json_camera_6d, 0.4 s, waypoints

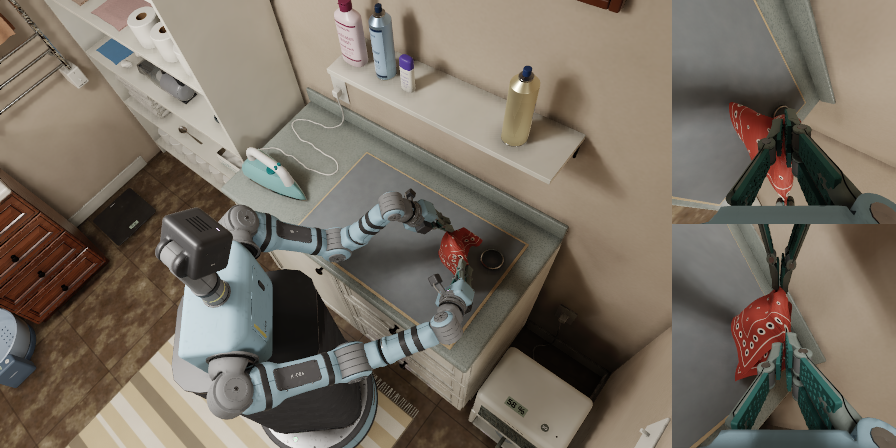R 344 122 1337, 37 -52 77, 60 -50 -63, 3. L 313 5 1413, 73 22 64, 64 -53 -56, 2. Camera 2319, -18 -49 -85
{"right": {"position": [0.344, 0.122, 1.337], "rotation": [-0.712, -0.690, -0.131, 0.599, -0.499, -0.626], "gripper": 0.003}, "left": {"position": [0.313, 0.005, 1.413], "rotation": [-0.216, -0.822, 0.527, 0.643, -0.526, -0.557], "gripper": 0.002}}

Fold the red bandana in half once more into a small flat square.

{"right": {"position": [0.359, 0.118, 1.333], "rotation": [-0.721, -0.684, -0.111, 0.574, -0.499, -0.649], "gripper": 0.006}, "left": {"position": [0.326, 0.000, 1.413], "rotation": [-0.209, -0.829, 0.520, 0.589, -0.531, -0.609], "gripper": 0.005}}
